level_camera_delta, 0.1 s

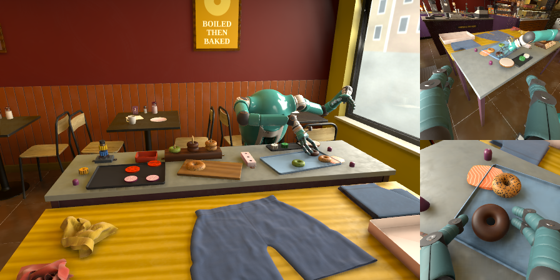R 627 623 1583, 48 67 -57, -70 -10 -71, 77, tips 0 -48 145, 12 46 146, -12 47 147. L 942 425 1954, -47 32 -82, -87 -1 49, 126, tips 0 75 145, 12 -74 147, -12 -74 147. Base. Camera 1514, 0 33 94, 100 0 0

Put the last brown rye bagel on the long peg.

R500506500500500500499t500500500i500500500m500500500
